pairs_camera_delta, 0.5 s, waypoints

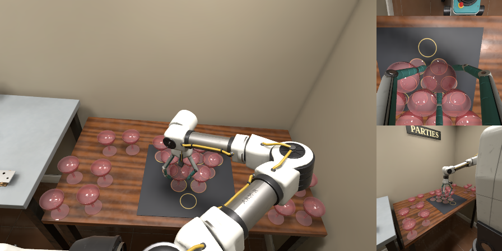R -37 201 1037, -7 71 70, -85 -41 32, 76, tips 0 -44 199, 39 22 200, -38 22 200. Base. Camera 1733, 7 -71 -70

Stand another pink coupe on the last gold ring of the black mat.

position x=-8 y=-45 z=-45 grip=+12 thumb thumb_x=+0 thumb_y=-7 thumb_z=+0 index index_x=+4 index_y=+3 index_z=+0 middle middle_x=-6 middle_y=+3 middle_z=+0 | base forward=+0 left=+0 turn_left=+0.0
